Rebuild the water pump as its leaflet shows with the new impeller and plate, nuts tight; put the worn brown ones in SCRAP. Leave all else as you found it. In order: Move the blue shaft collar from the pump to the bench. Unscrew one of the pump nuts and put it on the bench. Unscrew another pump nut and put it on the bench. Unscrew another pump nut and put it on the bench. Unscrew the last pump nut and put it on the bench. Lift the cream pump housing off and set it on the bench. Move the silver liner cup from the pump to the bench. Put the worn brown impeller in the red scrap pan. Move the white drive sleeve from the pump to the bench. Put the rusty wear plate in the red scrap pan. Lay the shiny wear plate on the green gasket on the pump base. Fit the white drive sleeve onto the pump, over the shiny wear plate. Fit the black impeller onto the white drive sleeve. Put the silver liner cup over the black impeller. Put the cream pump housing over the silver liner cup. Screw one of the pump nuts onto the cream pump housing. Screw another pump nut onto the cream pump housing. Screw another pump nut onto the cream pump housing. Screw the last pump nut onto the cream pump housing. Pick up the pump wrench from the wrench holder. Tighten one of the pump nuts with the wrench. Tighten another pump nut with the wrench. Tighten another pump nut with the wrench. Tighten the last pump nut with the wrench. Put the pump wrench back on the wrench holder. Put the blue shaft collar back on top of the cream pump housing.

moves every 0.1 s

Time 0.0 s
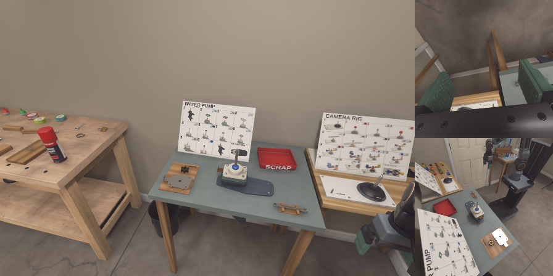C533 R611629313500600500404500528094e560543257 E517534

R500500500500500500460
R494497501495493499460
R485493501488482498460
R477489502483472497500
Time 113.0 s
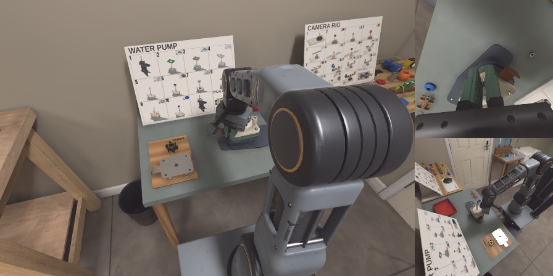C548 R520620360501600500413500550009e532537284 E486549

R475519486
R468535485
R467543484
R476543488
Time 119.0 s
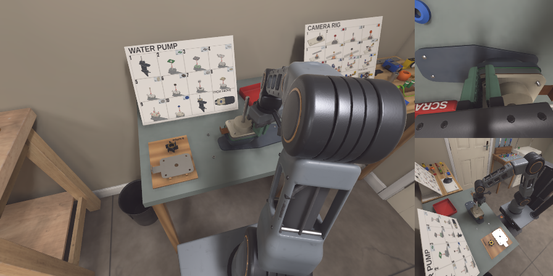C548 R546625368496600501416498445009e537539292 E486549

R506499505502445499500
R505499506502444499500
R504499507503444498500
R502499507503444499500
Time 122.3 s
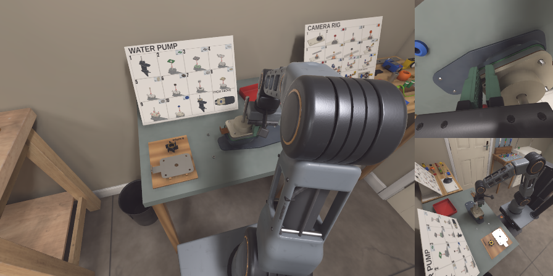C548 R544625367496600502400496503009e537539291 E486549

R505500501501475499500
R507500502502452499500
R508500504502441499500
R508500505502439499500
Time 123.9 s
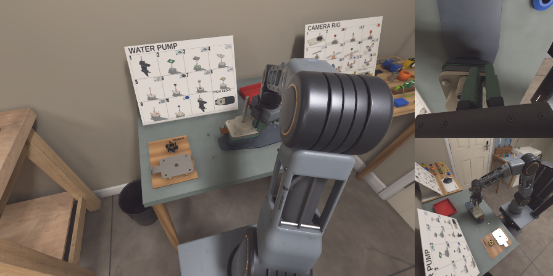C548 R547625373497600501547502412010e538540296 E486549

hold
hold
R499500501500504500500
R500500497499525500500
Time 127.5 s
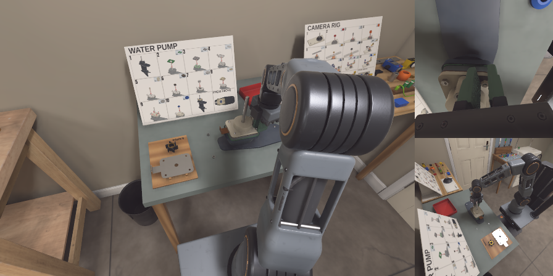C548 R547625372497600501543502410014e538540296 E486549

R501500495499548501500
R501500494498560501500
R500500493498562501500
R498500494498561501500
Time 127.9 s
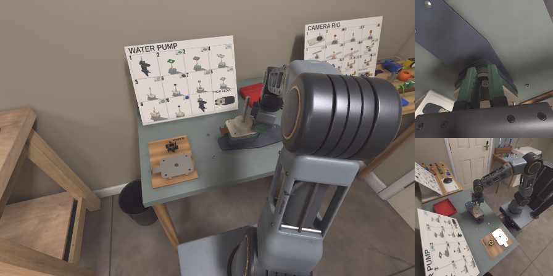C548 R547625370497600502460500408015e538539294 E486549

R497500494497561501500
R495500495497561501500
R494499496498561501500
R493499497498554501500
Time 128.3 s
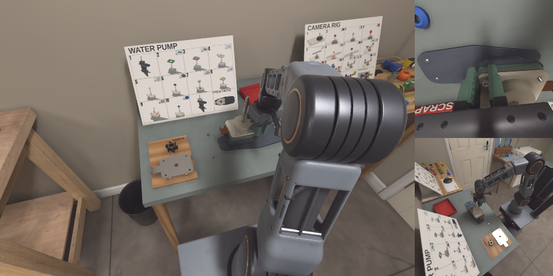C548 R545625368497600502404497471015e537539292 E486549

R494500498498544501485
R497501500499527500500
R499500501
hold
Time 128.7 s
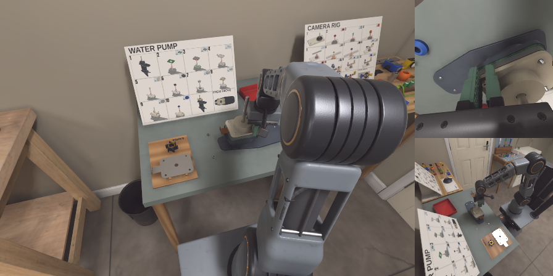C548 R544625367497600502400497503009e536539291 E486549

hold
hold
R501500501500496500500
R503500501500475500500
R506500502501453500500
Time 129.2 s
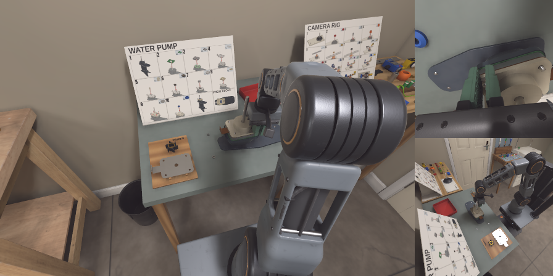C548 R545625367497600501402497480009e537539292 E486549

R507500504502441499500
R506500505503438499500
R505500506503438499500
R504500507503438499500
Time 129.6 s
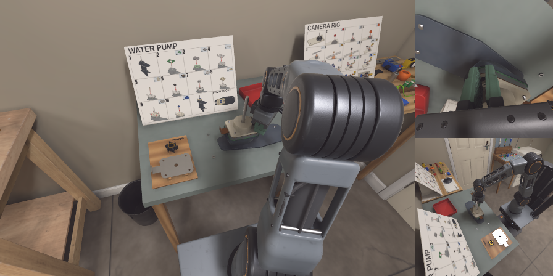C548 R547625369496600501453499412009e537539293 E486549

R502500508503438499500
R501500508503440499500
R499500507502446499500
R498500506502456499510
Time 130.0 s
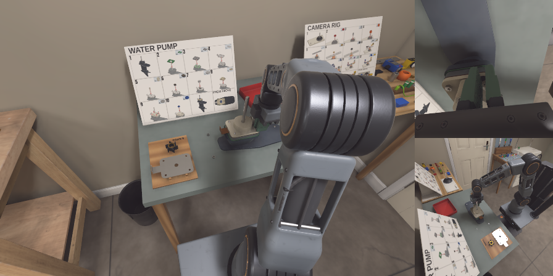C548 R547625372497600500533501406009e538540296 E486549

R499500503502474500506
R499500501501490500500
hold
R500500500
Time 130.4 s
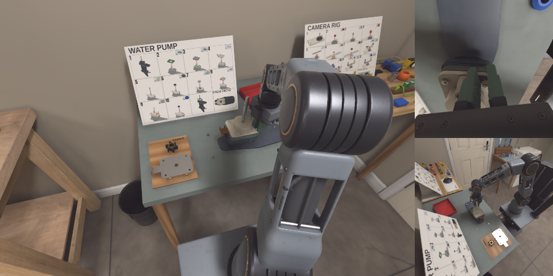C548 R547625373497600501547502412014e538540297 E486549

hold
R500500501501505500500
R500500498500525500500
R501500495499547501500
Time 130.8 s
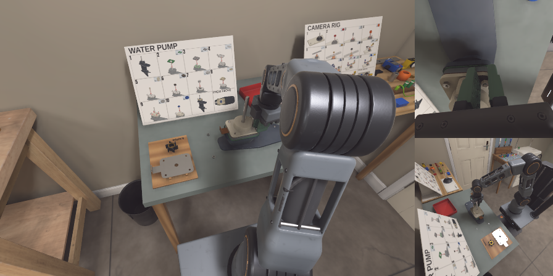C548 R547625372497600501526502403015e538540296 E486549

R501500494498559501500
R500500493498562501500
R498500494498562501500
R496500494497562501500
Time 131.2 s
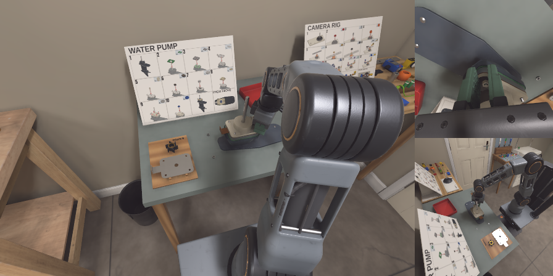C548 R547625369497600502441500419015e537539293 E486549

R495500495497562501500
R494500496498560501500
R494499497498554501500
R494499498498545501485
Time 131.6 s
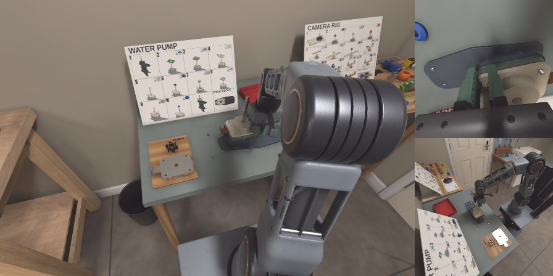C548 R544624368497600501401497488015e537539292 E486549

R496500500499527500500
hold
hold
hold
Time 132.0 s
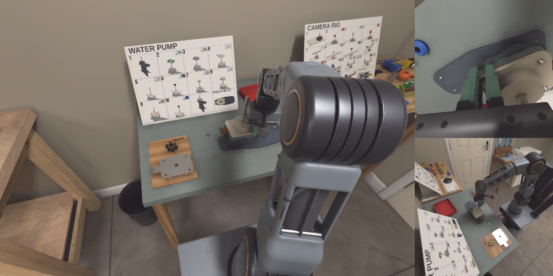C548 R544625367497600501400497503009e536539291 E486549

hold
R501500501500496500500
R503500501501475500500
R506500502502453500500
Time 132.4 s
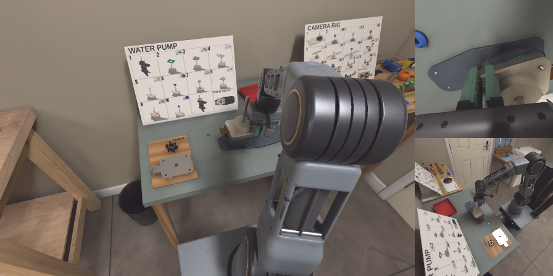C548 R545625367497600501402497480009e536539291 E486549

R507500504502441499500
R506500505502438499500
R505500507503438499500
R504500507503439499500
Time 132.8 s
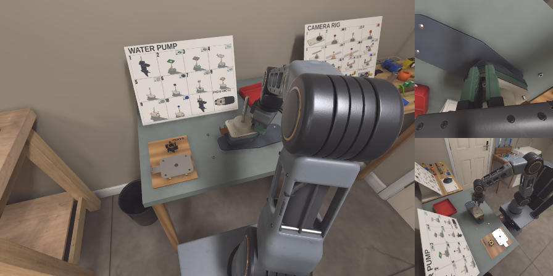C548 R547625369496600501453499411009e537539293 E486549

R502500508503439499500
R500500508503440499500
R499500507502446499500
R498500506502455499500
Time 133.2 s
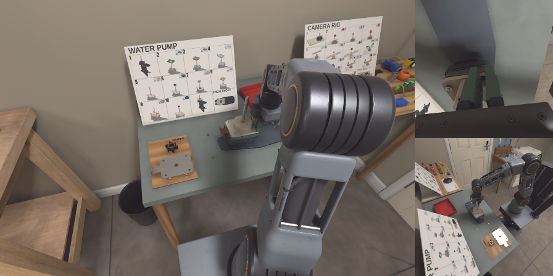C548 R547624372497600501533501405009e538540296 E486549

R498500503502473500500
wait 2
R500501500
R500501500500500500510
R500501500500500500506
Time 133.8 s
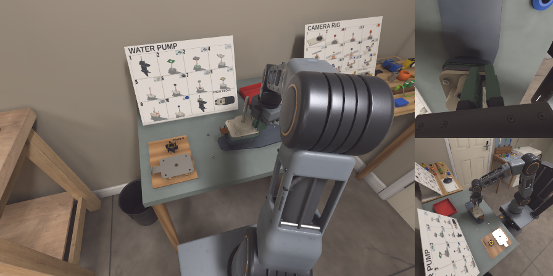C548 R547624373497600501548503412009e538540296 E486549

hold
hold
hold
hold
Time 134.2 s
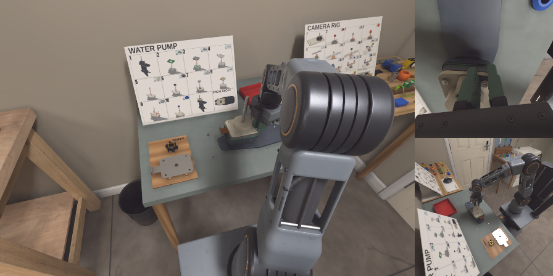C548 R547625373497600501548503412014e538540296 E486549

R499500501500505500500
R500500498499525500500
R501500495498547501500
R501500494498560501500
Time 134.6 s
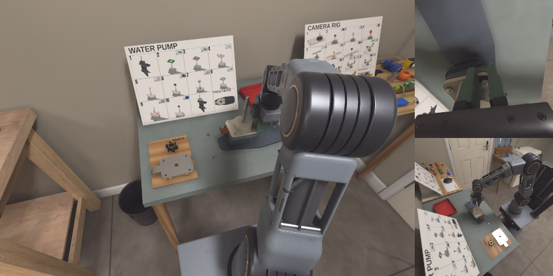C548 R547625371496600501505501400015e538540295 E486549

R500500493498562501500
R498500494498562501500
R497500494498562501500
R495499495498562501500
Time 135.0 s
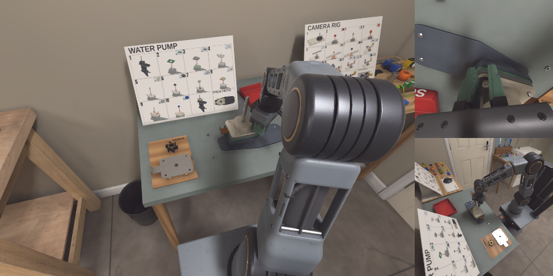C548 R546625368497600502425499434015e537539293 E486549

R494499496498560501500
R494500497498554501500
R494500498498545501485
R496500500498527501500
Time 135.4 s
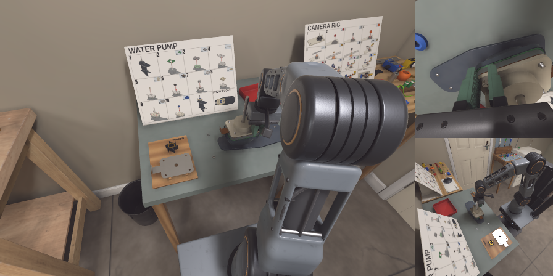C548 R544624367497600501400497500015e536539291 E486549

R499500500499510500500
R500500501
hold
hold
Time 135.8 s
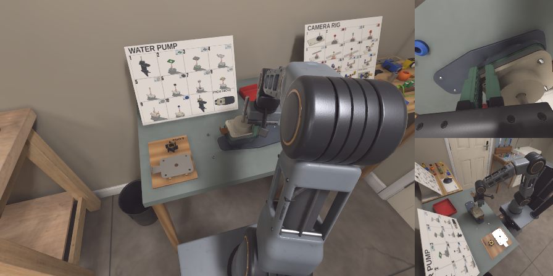C548 R544624367497600501400497503009e536539291 E486549

R501500501500496500500
R503500502501475500500
R506500502502452499500
R507500504502441499500
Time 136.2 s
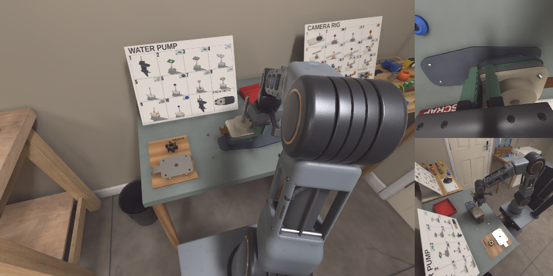C548 R545624368497600501408498460009e537539292 E486549

R506500505502438499500
R505500507503438499500
R504500508503438499500
R502500508503438499500
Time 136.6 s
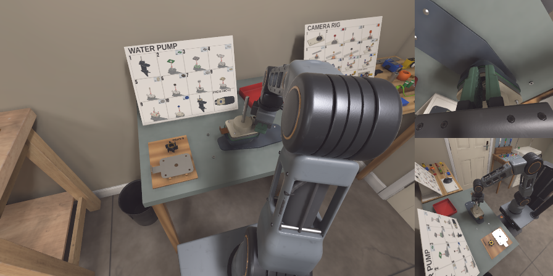C548 R548624370497600501473500404009e537539294 E486549

R500500508502439499500
R499500507502445499500
R498500506502455500510
R498500503502473500506
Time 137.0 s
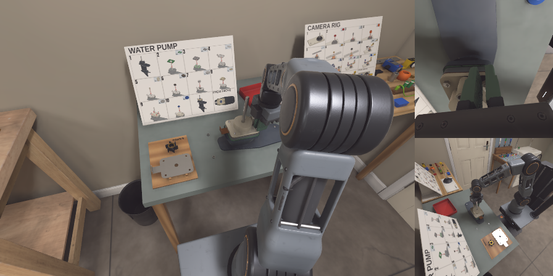C548 R547624373497600500544502410009e538540296 E486549

hold
hold
R500500501500504500500
R500500498499525501500
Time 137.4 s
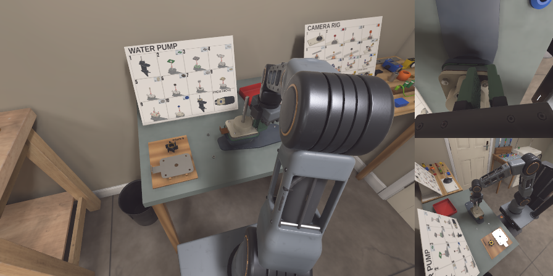C548 R547624372497600501543502410014e538540296 E486549

R501500495499548501500
R501500494498560501500
R500500493498562501500
R498500494498562500500
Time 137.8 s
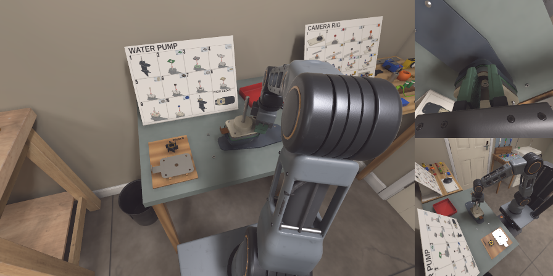C548 R547624370497600502460500408015e538539294 E486549

R497500494498562501500
R495500495498561501500
R494500496498560501500
R494500497498554501500
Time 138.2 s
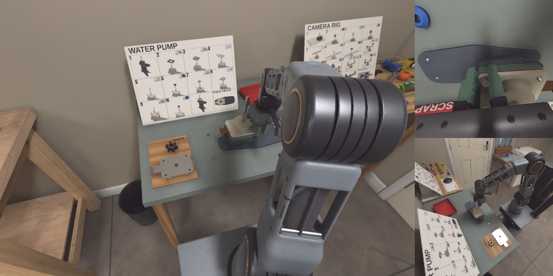C548 R545625368497600502404498471015e537539292 E486549

R494500498498545501485
R496500500499527501500
hold
R500500501
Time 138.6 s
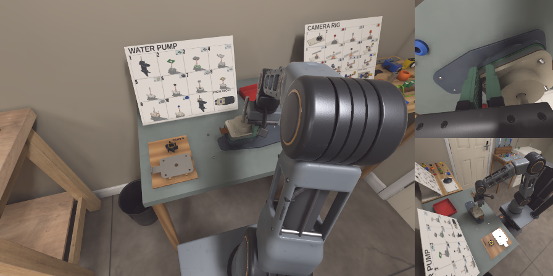C548 R544625367497600502400497503010e536539291 E486549

hold
hold
R501499501500496500500
R503500501500475500500
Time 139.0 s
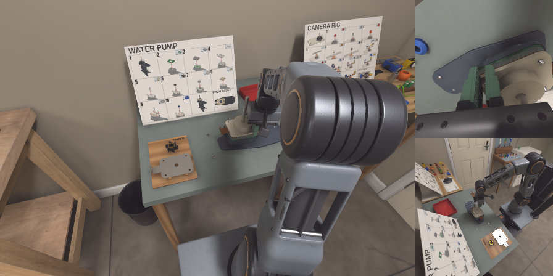C548 R544625367497600501400497498009e536539291 E486549

R506500502501453499500
R507500504502441499500
R506500505503439499500
R505500506503438499500
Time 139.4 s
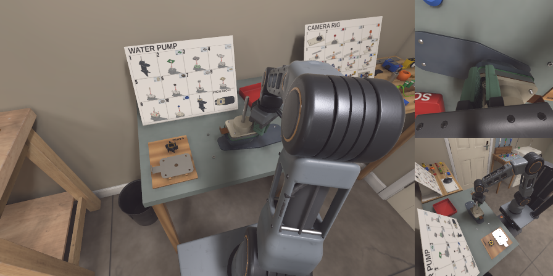C548 R547625369496600501435498424009e537539293 E486549

R504500507503438499500
R502500508503439499500
R501500508503440499500
R499500507503446499500
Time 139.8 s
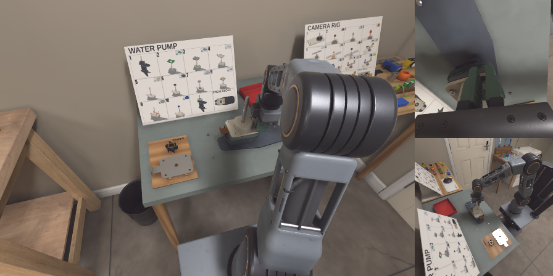C548 R548625372497600501517501401009e538540295 E486549

R498500506502455499510
R499500503501473500506
R499500501501490500500
hold
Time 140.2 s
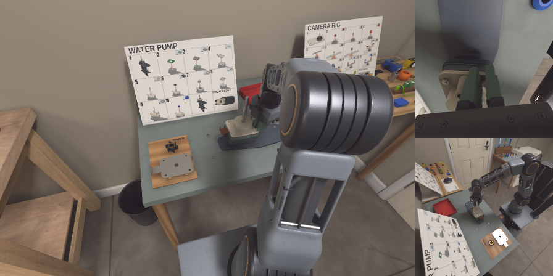C548 R547624373497600501548502412013e538540296 E486549

R500500500
hold
R500500501500505500500
R500500498499525500500
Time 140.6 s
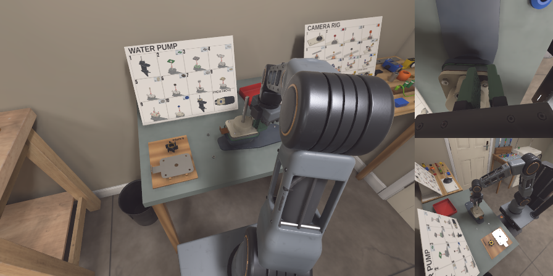C548 R547624372497600501542502409014e538540296 E486549

R501500495499548501500
R501500494498560501500
R500499493498562501500
R498500494498561501500
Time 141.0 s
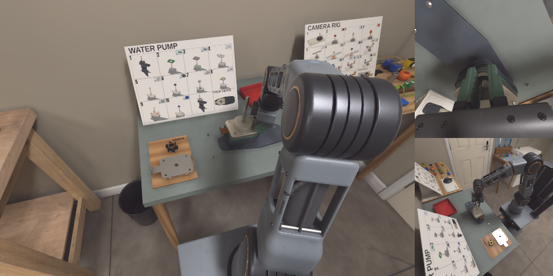C548 R547624370497600502461500408015e537539294 E486549

R496500494498561501500
R495500495497562501500
R494499496498561501500
R494500497498554501500
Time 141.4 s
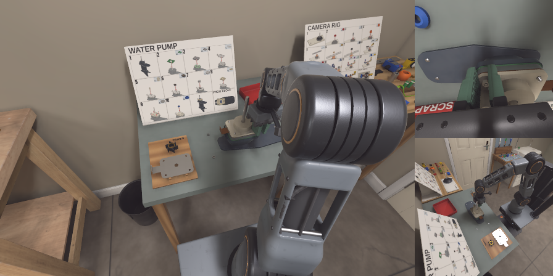C548 R545624368497600502404498471015e537539292 E486549

R494500498498545501485
R497500500499527501500
R499500501500510500500
hold
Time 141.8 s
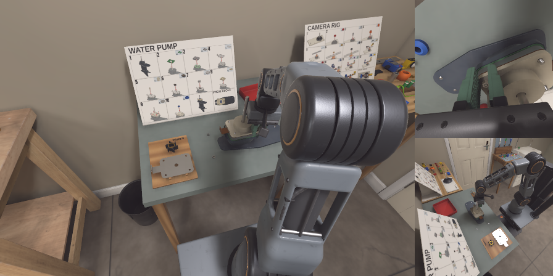C548 R544624368497600502400497503011e536539291 E486549

hold
hold
R501500501499496500500
R503500501500475500500
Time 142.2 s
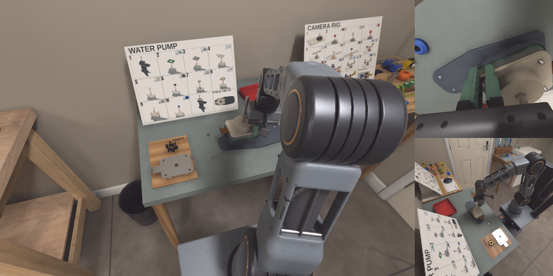C548 R544624367497600501400497498009e536539291 E486549

R506500502502453499500
R507500504503441499500
R506500505502438499500
R505500506502438499500
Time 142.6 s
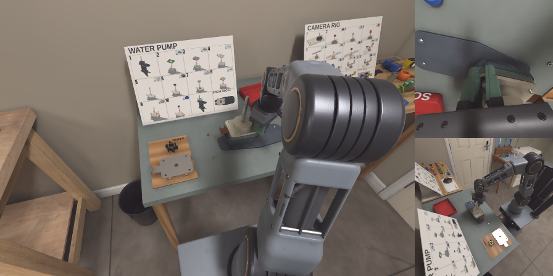C548 R547624369496600501435498424009e537539293 E486549

R504500507503439499500
R502500508503439499500
R501500508503440499500
R499500507503446499500
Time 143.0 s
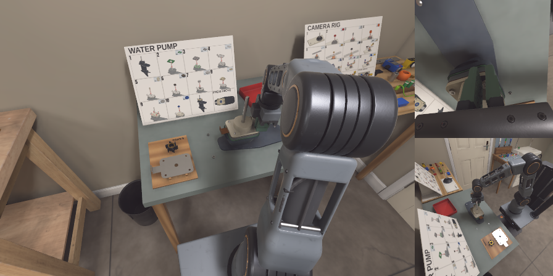C548 R548624372496600501516501401009e538540295 E486549

R498500506502455499500
R499500503501473500500
R499500501501490500500
hold
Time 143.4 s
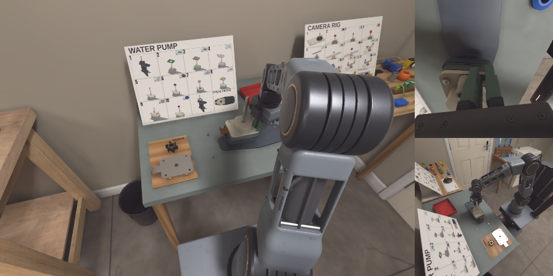C548 R547624373497600501547502412009e538540296 E486549

R500500500
R500500500500500500510
R500500500500500500506
hold
hold
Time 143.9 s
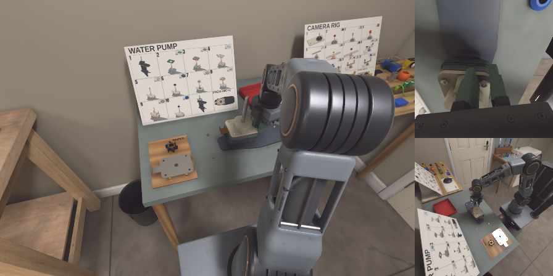C548 R547624373497600501547502412018e538540296 E486549

R499500502500505500500
R500500499500525501500
R501500497499547501500
R501500494498559501500
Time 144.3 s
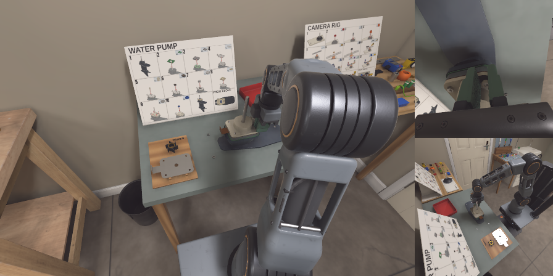C548 R548624371497600501504502400014e538540295 E486549

R499500493498562501500
R498500494498562501500
R497500494497562501500
R495500494497561501500
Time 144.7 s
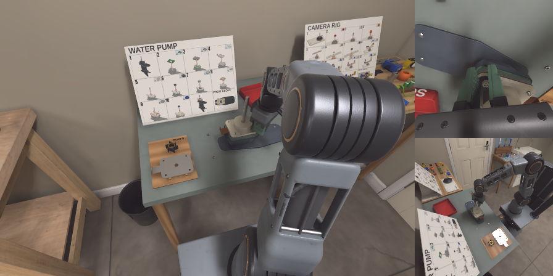C548 R546624368497600501425498434015e537539293 E486549

R494500496498560501500
R493499498498554501500
R494499499498545501485
R497500500499527500500
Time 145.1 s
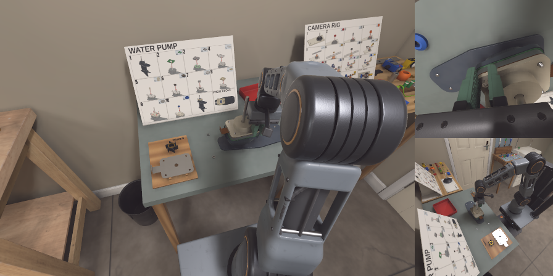C548 R544624367497600501400497500015e537539291 E486549

R499500501
hold
hold
hold
